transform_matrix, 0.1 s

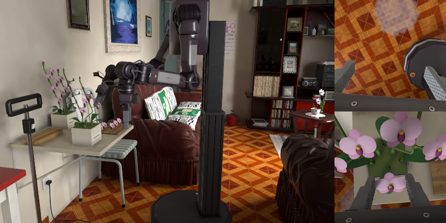R 551 -23 235, 47 -14 -87, -28 -96 0, 47. L 342 440 252, 0 0 -100, 0 -100 0, 110. Base. Camera 246 1493 542, -6 -97 -23, -100 6 0
right matrix: 0.838 -0.276 0.470 0.551 -0.241 -0.961 -0.135 -0.023 0.489 0.000 -0.872 0.235; gripper: 0.047
left matrix: 1.000 0.000 -0.002 0.342 0.000 -1.000 -0.001 0.440 -0.002 0.001 -1.000 0.252; gripper: 0.110
base: 0.000 0.000 0.000

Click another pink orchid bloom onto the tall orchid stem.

right matrix: 0.838 -0.276 0.471 0.572 -0.241 -0.961 -0.135 0.007 0.490 0.000 -0.872 0.269; gripper: 0.040
left matrix: 1.000 0.000 -0.003 0.342 0.000 -1.000 -0.002 0.440 -0.003 0.002 -1.000 0.252
